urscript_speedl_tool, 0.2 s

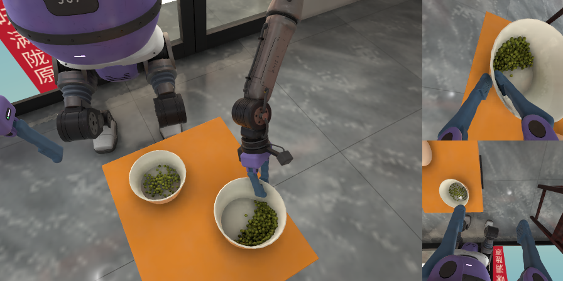R -306 385 213, 0 100 0, -98 0 -21, 100. L 139 651 273, 20 81 -56, -55 -38 -74, 5. Camera 1159, 1 84 55, 100 -1 0

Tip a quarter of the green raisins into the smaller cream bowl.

speedl(in_tool([0.000, 0.000, 0.000, 0.00, 0.00, 0.00]), a=5) # right
rq_move(0) # right
speedl(in_tool([-0.002, -0.003, 0.006, 0.05, -0.01, 0.02]), a=5) # left
rq_move(156) # left
